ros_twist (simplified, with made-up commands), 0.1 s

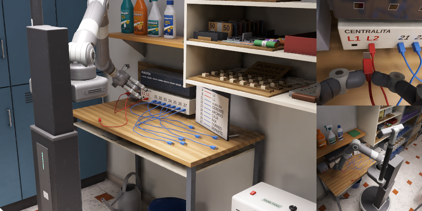R 625 326 915, 69 -17 -70, -15 -98 9, 7, tips 0 -18 158, 30 95 176, 0 13 161, -30 95 176. Camera -932 -1673 1544, 63 72 -27, 75 -66 0

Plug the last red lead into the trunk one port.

twist: {linear: {x: 0.103, y: 0.045, z: -0.135}, angular: {x: -0.01, y: -0.01, z: 0.07}}
gripper: {position: 0.000}
thumb: {thumb_x: 0.000, thumb_y: 0.000, thumb_z: 0.000}
index: {index_x: 0.000, index_y: 0.000, index_z: 0.000}
middle: {middle_x: 0.000, middle_y: 0.000, middle_z: 0.000}
ring: {ring_x: 0.000, ring_y: 0.000, ring_z: 0.000}
